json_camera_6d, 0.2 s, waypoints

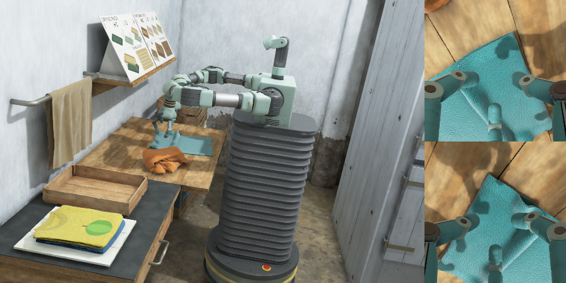R -252 -107 2222, -31 89 34, 95 29 11, 44, tips 0 -30 146, 26 15 147, -26 15 147. L -254 -44 2059, -23 91 34, -97 -22 -7, 45, tips 0 30 147, 26 -15 147, -26 -16 147. Base. Camera 1593, 11 -93 -35
{"right": {"position": [-0.252, -0.107, 2.222], "rotation": [0.005, -0.355, 0.935, 0.951, 0.290, 0.105], "gripper": 0.044, "thumb": [0.000, -0.030, 0.146], "index": [0.026, 0.015, 0.147], "middle": [-0.026, 0.015, 0.147]}, "left": {"position": [-0.254, -0.044, 2.059], "rotation": [-0.009, 0.351, -0.936, -0.974, -0.217, -0.072], "gripper": 0.045, "thumb": [0.000, 0.030, 0.147], "index": [0.026, -0.015, 0.147], "middle": [-0.026, -0.016, 0.147]}, "base": [0.000, 0.000, 0.000]}

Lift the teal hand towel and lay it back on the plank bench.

{"right": {"position": [-0.281, -0.092, 2.227], "rotation": [0.005, -0.355, 0.935, 0.950, 0.295, 0.106], "gripper": 0.044, "thumb": [0.000, -0.030, 0.146], "index": [0.026, 0.015, 0.147], "middle": [-0.026, 0.015, 0.147]}, "left": {"position": [-0.283, -0.030, 2.067], "rotation": [-0.010, 0.351, -0.936, -0.972, -0.222, -0.073], "gripper": 0.045, "thumb": [0.000, 0.030, 0.147], "index": [0.027, -0.016, 0.146], "middle": [-0.026, -0.016, 0.147]}, "base": [0.000, 0.000, 0.000]}
